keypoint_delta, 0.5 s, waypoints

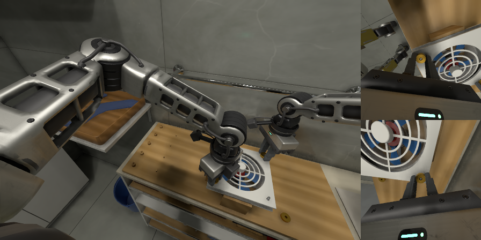R 302 407 304, 1 100 0, -2 0 100, 22. L 107 407 214, 0 100 0, 81 0 58, 23. Base. Camera 1326, 0 63 77, 100 0 0

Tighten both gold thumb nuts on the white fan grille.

R499500500500500510500500491 L500500500498500455503500545 B499500500
